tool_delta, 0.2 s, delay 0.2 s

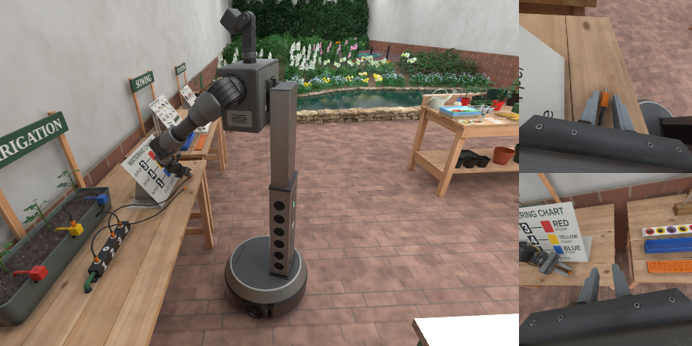R -386 508 1729, -71 69 -16, -22 0 98, 24. L -471 805 1457, 24 70 67, 94 0 -34, 24. Base. Camera 831, -1 48 88, 100 3 0

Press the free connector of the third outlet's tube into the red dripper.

R500500500 L494501505500500500500 B500500500
